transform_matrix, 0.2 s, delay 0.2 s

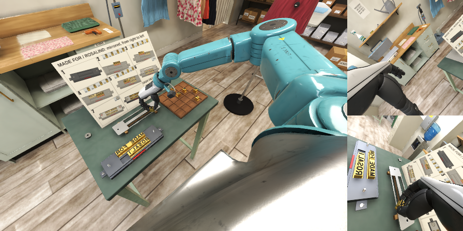R 498 -212 68, -3 -4 -100, 65 76 -5, 14, tips 15 33 124, 23 62 125, 6 61 125. L 503 352 420, 0 0 -100, -100 0 0, 96, tips 15 12 123, 21 -106 124, 4 -106 125. Base. Head -38 52. Camera 120 -46 518, 49 -38 -79, -61 -79 0
right matrix: -0.758 0.652 -0.025 0.498 0.652 0.757 -0.044 -0.212 -0.010 -0.050 -0.999 0.068; gripper: 0.014; thumb: 0.015 0.033 0.124; index: 0.023 0.062 0.125; middle: 0.006 0.061 0.125
left matrix: 0.001 -1.000 0.000 0.503 -1.000 -0.001 0.000 0.352 0.000 0.000 -1.000 0.420; gripper: 0.096; thumb: 0.015 0.012 0.123; index: 0.021 -0.106 0.124; middle: 0.004 -0.106 0.125
base: 0.000 0.000 0.000
head: -0.660 0.906

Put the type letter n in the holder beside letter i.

right matrix: -1.000 0.015 -0.002 0.462 0.015 0.997 -0.074 -0.155 0.000 -0.074 -0.997 0.068; gripper: 0.000; thumb: 0.016 0.042 0.121; index: 0.022 0.057 0.124; middle: 0.006 0.057 0.123
left matrix: 0.000 -1.000 0.000 0.504 -1.000 0.000 0.000 0.353 0.000 0.000 -1.000 0.420
head: -0.658 0.905
